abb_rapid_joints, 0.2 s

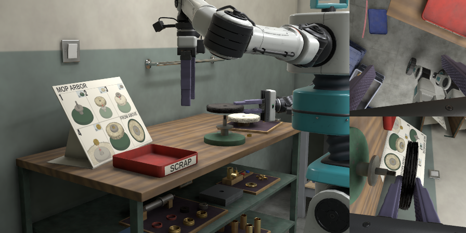R joints 37 73 -76 98 28 41 122, 492 -219 959, 59 81 0, 0 0 100, 22. L joints 121 84 -98 124 -74 107 -108, 320 371 1075, 0 0 -100, 50 -87 0, 128. Torso joints 392. Base. Camera -359 1329 1227, 60 -79 -17, -80 -60 -1
T_ROB_R: MoveAbsJ [36.9,73.4,-75.6,98.2,28.4,40.6,121.9], vmax, fine, tool0;
T_ROB_R: g_MoveTo 21.6;
T_ROB_L: MoveAbsJ [120.9,84.2,-97.8,124.3,-74.3,107.1,-107.7], vmax, fine, tool0;
T_ROB_L: g_MoveTo 128.0;
Set_torso [392.1];
Set_base [0.0,0.0,0.0];

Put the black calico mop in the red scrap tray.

T_ROB_R: MoveAbsJ [39.1,72.5,-74.7,104.8,28.3,31.0,122.3], vmax, fine, tool0;
T_ROB_R: g_MoveTo 0.0;
T_ROB_L: MoveAbsJ [120.9,84.3,-97.8,124.3,-74.3,107.1,-107.8], vmax, fine, tool0;
Set_base [-0.1,0.0,0.0];
